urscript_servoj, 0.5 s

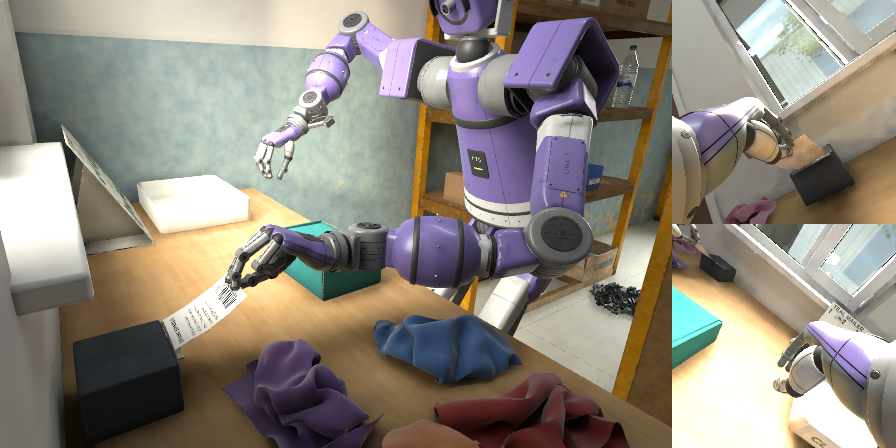R joints 39 119 -46 134 -4 -17 108, 404 -361 904, 20 3 -98, 97 13 20, 18, tips 15 30 124, 21 63 125, 4 64 126, -12 64 122. L joints 62 29 -51 89 -55 -44 95, 686 133 873, 85 2 -53, -53 -1 -85, 0, tips 17 -43 124, 25 -53 124, 5 -52 125, -10 -43 56. Torso joints 381. Base. Camera 865 672 1155, -51 -80 -33, -85 53 2
servoj([0.6838, 2.0691, -0.8039, 2.3447, -0.0686, -0.2970, 1.8860]) # right
rq_move(206) # right
set_thumb([0.015, 0.030, 0.124]) # right
set_index([0.021, 0.063, 0.125]) # right
set_middle([0.004, 0.064, 0.126]) # right
set_ring([-0.012, 0.064, 0.122]) # right
servoj([1.0778, 0.5058, -0.8965, 1.5558, -0.9660, -0.7683, 1.6655]) # left
rq_move(255) # left
set_thumb([0.017, -0.043, 0.124]) # left
set_index([0.025, -0.053, 0.124]) # left
set_middle([0.005, -0.052, 0.125]) # left
set_ring([-0.010, -0.043, 0.056]) # left
set_torso([0.381])
set_base([0.000, 0.000, 0.0000])

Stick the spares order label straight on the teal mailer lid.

servoj([0.6821, 2.0678, -0.8038, 2.3450, -0.0690, -0.2993, 1.8851]) # right
rq_move(205) # right
servoj([1.0645, 0.5944, -0.8862, 1.8079, -0.7963, -0.8820, 1.4838]) # left
set_thumb([0.016, -0.071, 0.110]) # left
set_index([0.020, -0.039, 0.118]) # left
set_middle([0.004, -0.039, 0.117]) # left
set_ring([-0.010, -0.042, 0.056]) # left
